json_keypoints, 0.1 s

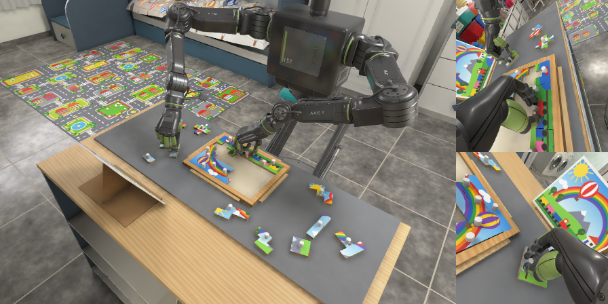R 546 -211 34, 0 1 -100, 91 42 0, 5, tips 15 35 124, 24 54 125, 6 57 125, -10 40 64, -22 39 58. L 405 6 39, 0 -1 -100, -42 91 -1, 22, tips 15 -28 124, 24 -66 126, 6 -66 125, -10 -40 66, -21 -39 59. Base. Camera 1093 455 732, -60 -47 -65, -63 78 3
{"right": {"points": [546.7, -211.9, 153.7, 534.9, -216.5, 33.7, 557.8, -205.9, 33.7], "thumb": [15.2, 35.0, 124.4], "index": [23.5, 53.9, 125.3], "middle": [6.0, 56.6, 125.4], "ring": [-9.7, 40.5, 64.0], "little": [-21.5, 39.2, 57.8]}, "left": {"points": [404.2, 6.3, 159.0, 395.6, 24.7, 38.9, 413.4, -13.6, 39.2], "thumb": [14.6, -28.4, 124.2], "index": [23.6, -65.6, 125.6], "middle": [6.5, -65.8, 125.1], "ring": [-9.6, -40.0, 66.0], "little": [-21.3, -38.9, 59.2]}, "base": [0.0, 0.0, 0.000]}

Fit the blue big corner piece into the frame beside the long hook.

{"right": {"points": [546.7, -211.9, 153.6, 537.2, -215.4, 33.6, 555.3, -206.9, 33.6], "thumb": [15.2, 37.8, 124.2], "index": [23.4, 52.7, 125.1], "middle": [6.0, 54.8, 125.0], "little": [-21.3, 39.2, 57.5]}, "left": {"points": [404.5, 6.6, 163.1, 395.9, 25.1, 42.9, 413.8, -13.4, 43.2], "thumb": [14.6, -28.5, 124.2], "middle": [6.7, -65.7, 125.1], "ring": [-9.7, -40.1, 65.5], "little": [-21.1, -38.9, 59.1]}, "base": [0.1, 0.0, 0.000]}
